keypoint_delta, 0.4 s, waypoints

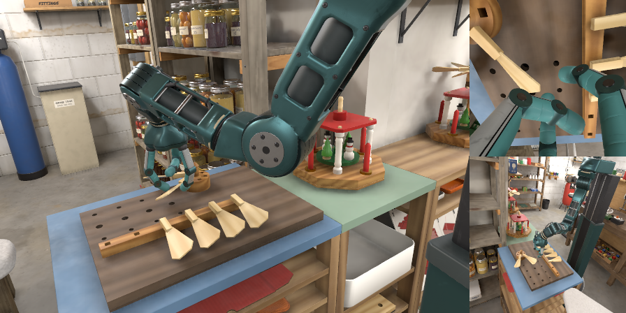R -151 318 677, 2 100 5, -14 6 -99, 35, tips 0 29 107, 20 12 153, -21 12 152. Base. Camera 1213, -2 36 93, 100 6 0

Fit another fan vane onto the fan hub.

R503510417461497505510502520t500500500i501500501m500500500 B500500500
